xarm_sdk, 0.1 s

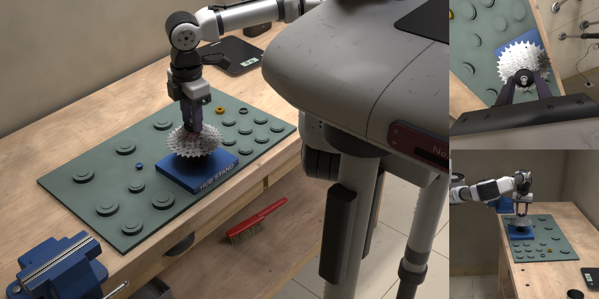R 623 0 150, 0 1 -100, -97 22 0, 39. Base. Camera -149 628 840, 57 -54 -62, -71 -70 -6
arm.set_servo_cartesian([623.1, -0.2, 150.3, -180.0, 0.5, -102.9])
arm.set_gripper_position(300)
base.move(0.0, 0.0, 0.0)

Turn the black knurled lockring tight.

arm.set_servo_cartesian([623.1, -0.2, 150.3, -180.0, 0.5, -102.8])
arm.set_gripper_position(385)
